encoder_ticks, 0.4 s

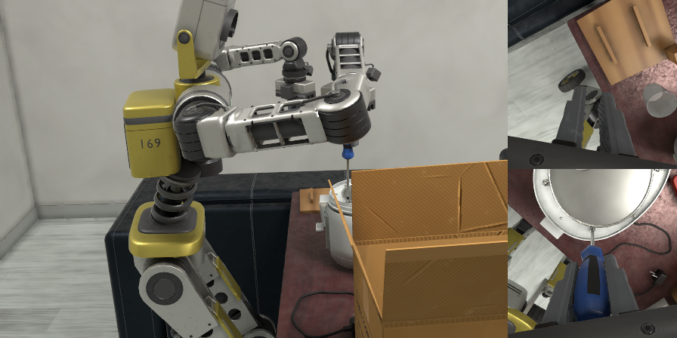R joints 100 29 -77 109 -75 102 -148, 365 -67 324, -2 3 -100, 78 -63 -3, 24. L joints 96 96 -87 127 96 -99 74, 290 391 243, -1 0 -100, 69 -73 0, 15. Torso joints 395. Base. Camera 128 -1618 817, 1 94 -33, 100 -4 -7
3183,2373,1174,3287,1199,3209,366,24,3145,3143,1062,3491,3136,927,2895,15,395,0,0,2048

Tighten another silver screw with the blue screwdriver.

3177,2374,1168,3289,1195,3204,388,0,3145,3142,1062,3490,3135,927,2895,15,395,0,0,2048
